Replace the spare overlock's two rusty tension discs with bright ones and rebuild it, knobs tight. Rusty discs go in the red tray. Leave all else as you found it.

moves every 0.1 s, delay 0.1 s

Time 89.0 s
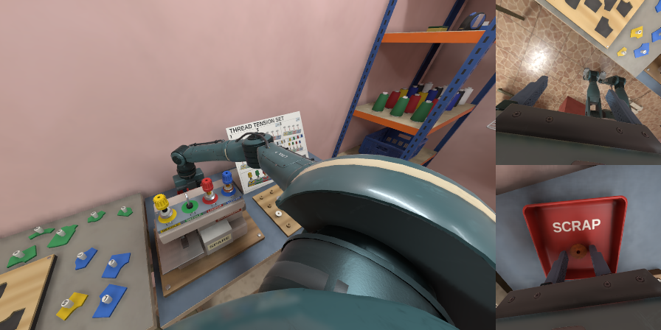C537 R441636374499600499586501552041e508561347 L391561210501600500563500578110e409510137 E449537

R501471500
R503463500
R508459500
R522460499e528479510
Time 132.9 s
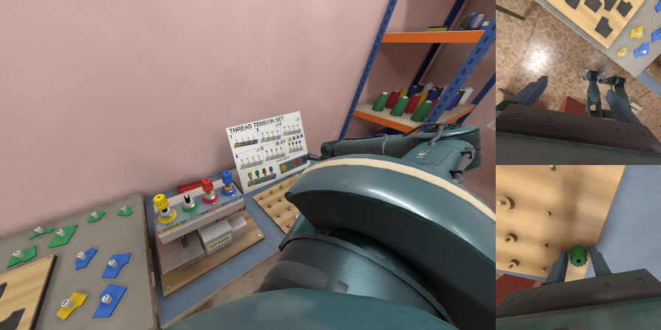C537 R577637380499600500549501587032e596544319 L391561210501600500563500578110e409510137 E449537

hold
hold
hold
R500497500
R500491500
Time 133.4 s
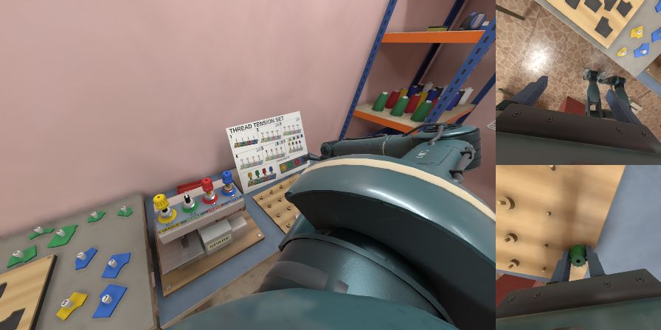C537 R577637380499600500549501587029e596544319 L391561210501600500563500578110e409510137 E449537

R500483500
R500474499
R498465498500499500500
R494458497500497500500e508497486
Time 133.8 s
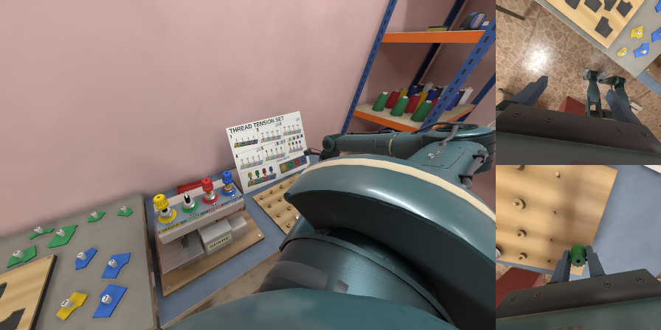C537 R577626380499600500548500588029e598542315 L391561210501600500563500578110e409510137 E449537

R483458492500493500500e506497488
R469463486500488500500e505496490
R458467480499483499500e502497496
R451467478499481500500
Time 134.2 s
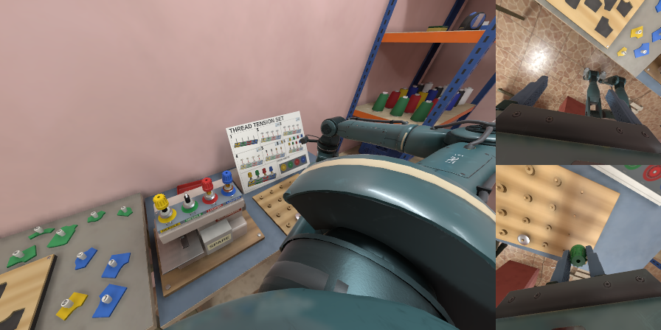C537 R565610375500600500533500594029e601541311 L391561210500600500563500578110e409510137 E449537

R449467477499480500500
R449467476500479500500
R448467476500479501500
R448467476499480501500e488503520
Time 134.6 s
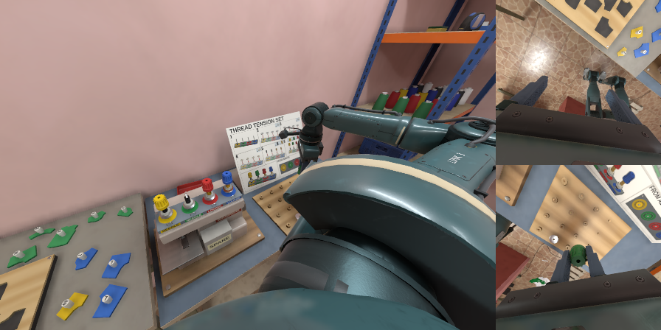C537 R544595365500600501503499600029e599540314 L391562210501600500563500578110e409510137 E449537

R448467477499480500500e483505527
R448467477499479500500e479505531
R448468476500479500500
R447471475500479500500
